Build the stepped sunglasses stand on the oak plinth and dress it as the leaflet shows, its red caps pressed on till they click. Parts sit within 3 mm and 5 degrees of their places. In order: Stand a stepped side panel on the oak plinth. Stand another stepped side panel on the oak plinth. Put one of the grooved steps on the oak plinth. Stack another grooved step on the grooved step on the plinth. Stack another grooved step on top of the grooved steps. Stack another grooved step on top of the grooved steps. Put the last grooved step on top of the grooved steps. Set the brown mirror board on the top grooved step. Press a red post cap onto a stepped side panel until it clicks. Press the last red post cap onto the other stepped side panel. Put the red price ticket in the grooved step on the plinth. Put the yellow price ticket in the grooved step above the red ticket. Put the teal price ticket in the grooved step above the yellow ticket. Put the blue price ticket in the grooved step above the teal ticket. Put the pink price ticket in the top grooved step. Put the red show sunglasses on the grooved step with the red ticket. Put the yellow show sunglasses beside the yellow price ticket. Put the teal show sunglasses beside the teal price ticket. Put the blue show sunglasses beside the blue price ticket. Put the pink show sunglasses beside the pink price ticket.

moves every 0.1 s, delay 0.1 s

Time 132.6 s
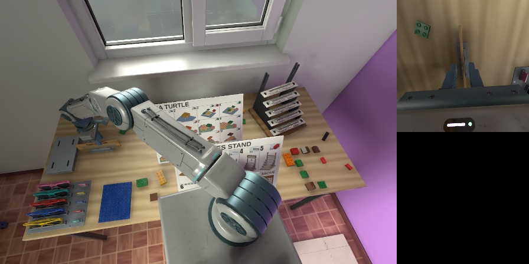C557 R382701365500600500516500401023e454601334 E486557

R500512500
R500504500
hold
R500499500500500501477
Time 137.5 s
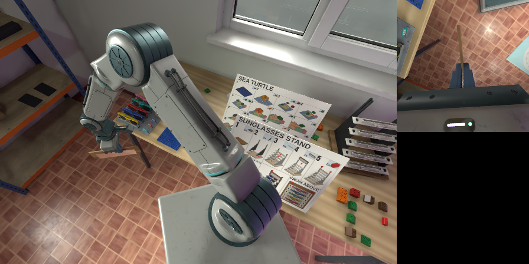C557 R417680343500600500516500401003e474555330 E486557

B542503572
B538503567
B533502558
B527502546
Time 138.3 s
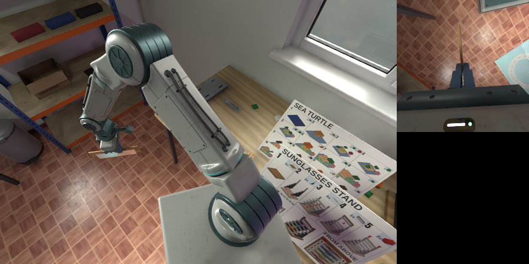C557 R417680343500600500516500401003e474555330 E486557

hold
R500500500
hold
hold
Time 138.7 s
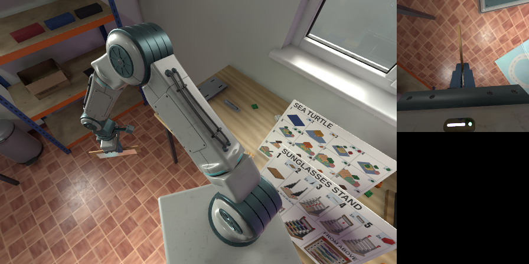C557 R417680343500600500516500401003e474555331 E486557

R510487510500502500500
R521473520500504500500
R528464526500507500500
R529463527500509500500
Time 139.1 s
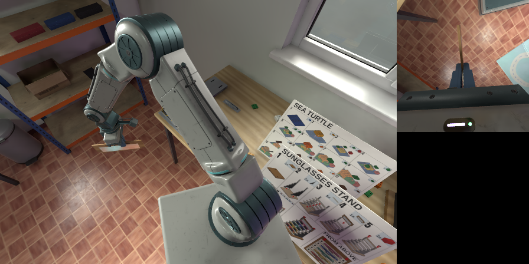C557 R426669352500600500509501400003e482548331 E486557

R529462528500510500500
R530462528499510500500
R530462528499510500500
R529462528500510500500
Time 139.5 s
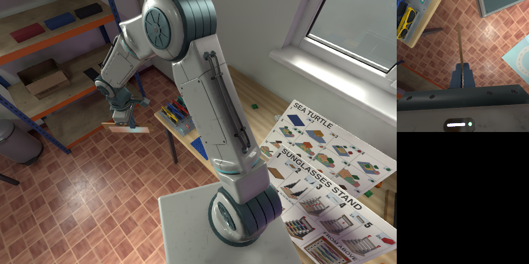C557 R439652364499600500494500400003e496539330 E486557

R529462528500510500500
R529462528500510499500
R529462529500511499500
R529462529500510500500
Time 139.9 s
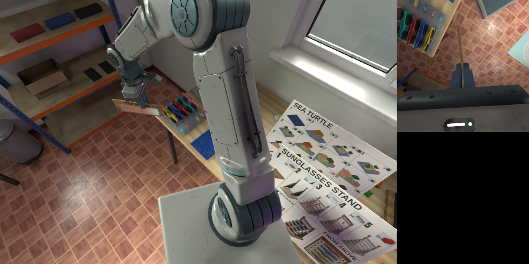C557 R451636377500600500478500402003e507533326 E486557

R529462528500510500500
R528464527500509500500
R523471522500506500500
R517479516500503500500
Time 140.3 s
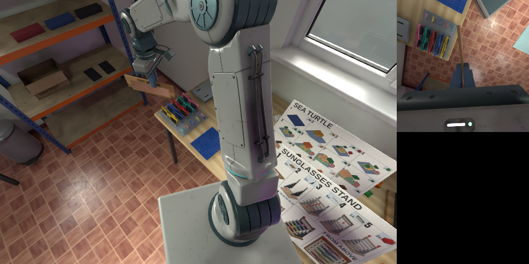C557 R461623387500600500468500405003e513530324 E486557

R509489508
hold
hold
hold
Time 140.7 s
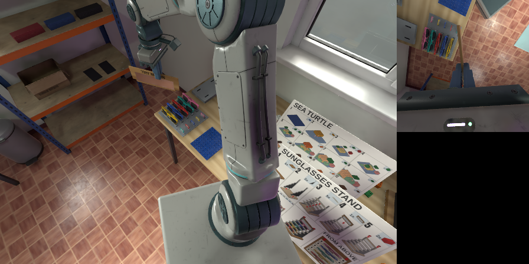C557 R463620389500600500467500405003e514529324 E486557

hold
B498500498
B494500491
B487500482
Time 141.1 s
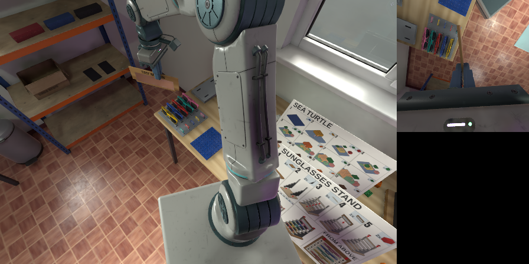C557 R463620389500600500467500405003e514529324 E486557

B479500474
R502499500 B472501468
B466501461
B460501453
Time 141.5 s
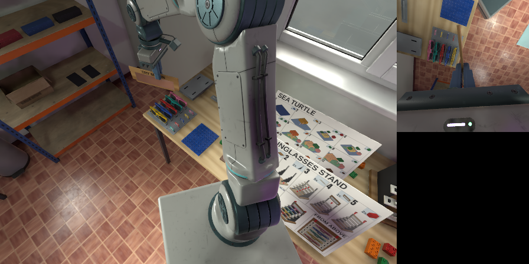C557 R464620389500600500467500405003e514529324 E486557

B455502446
R501499499500501500500 B450502437
B446503431
B443503426
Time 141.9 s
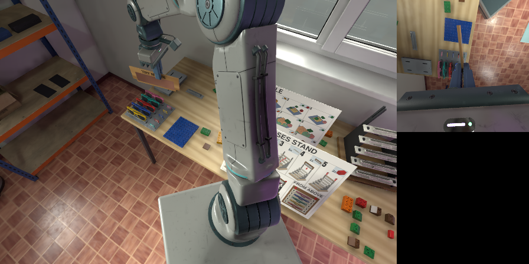C557 R464620389500600500467500406003e514529324 E486557

B441504421
B439504419
B438505418
B438505419
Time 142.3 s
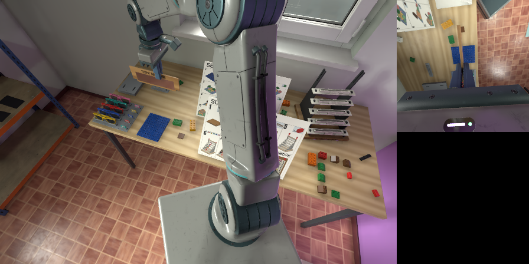C557 R464620389500600500467500406003e514529324 E486557

R500500500 B439505420
B441504424
B444504427
B447504430
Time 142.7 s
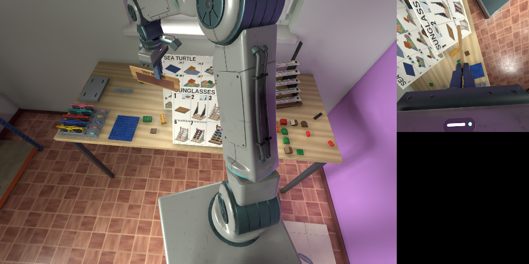C557 R464620389500600500467500406003e514529324 E486557

B451503435
B455503443
B461502450
R499500500 B467502458
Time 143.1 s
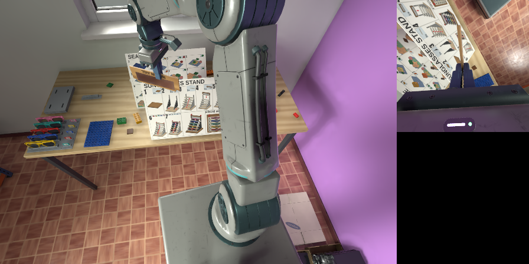C557 R464620389500600500467500406003e514529324 E486557

R499500500 B474501468
B480501476
R498500500 B487501485
hold
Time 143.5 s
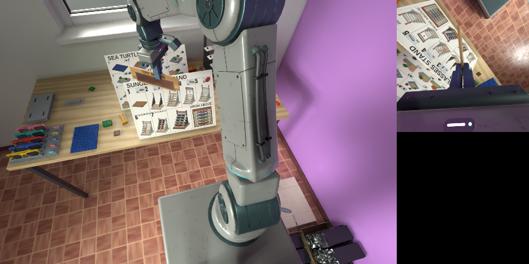C557 R463620389500600500467500406003e514529324 E486557

R499500501500499500500 B503501498
B512501498
B522501494
B532500490
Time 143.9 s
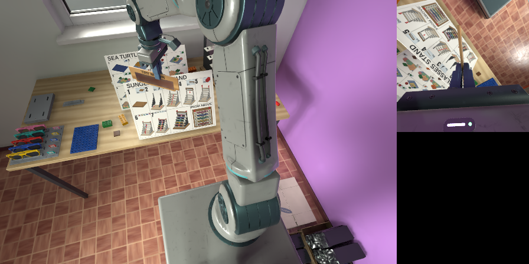C557 R463620389500600500467500405003e514529325 E486557

B540500486
B548499486
R500500500 B555499487
B561499488
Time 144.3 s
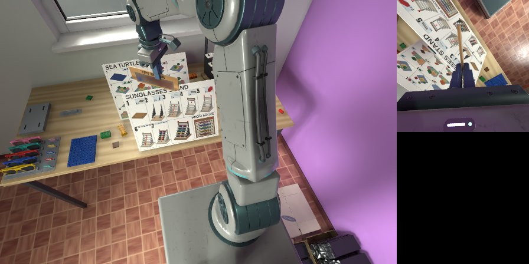C557 R463620389500600500467500405003e515529321 E486557

B565499489
B568498488
B569498488
B569498491
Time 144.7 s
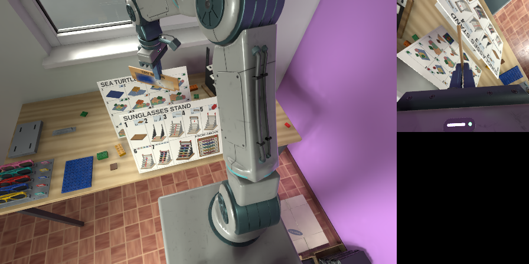C557 R463620389500600500467500405003e514529324 E486557

B568498493
B565498494
B560498495
B555499497
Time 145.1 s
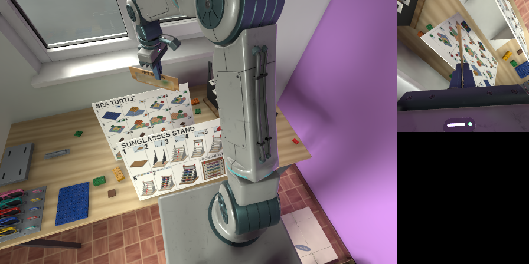C557 R463620389500600500467500405003e514529323 E486557

B548499498
B540499498
B531499498
B522499500
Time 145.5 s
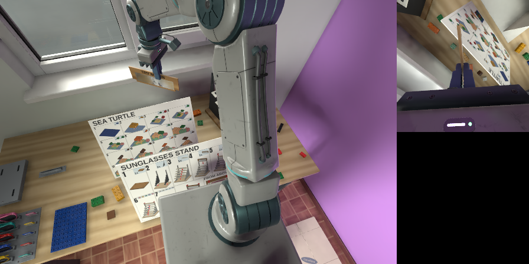C557 R463620389500600500467500405003e514529323 E486557

B512499501
hold
hold
hold
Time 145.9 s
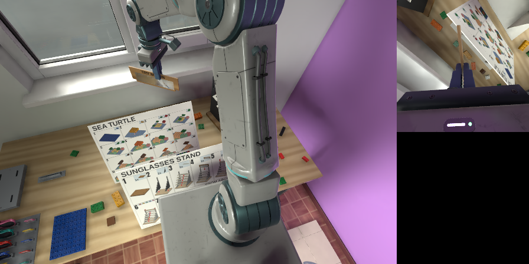C557 R463620389500600500467500405003e514529324 E486557

hold
hold
hold
R514501508 B500500500
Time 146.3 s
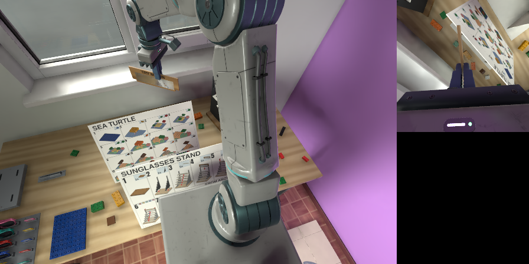C557 R464620389500600500468500405003e514529324 E486557

R529503517500499500500
R541504523500493500500
R544504525500487500500
R545505526500484500500
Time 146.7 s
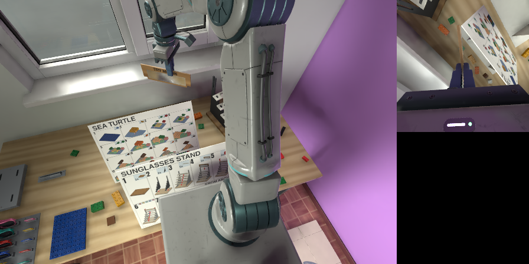C557 R481622399500600500480500402003e520530327 E486557

R546505526500484500500
R547505526500484500500
R546505526501483500500
R546506525501483500500
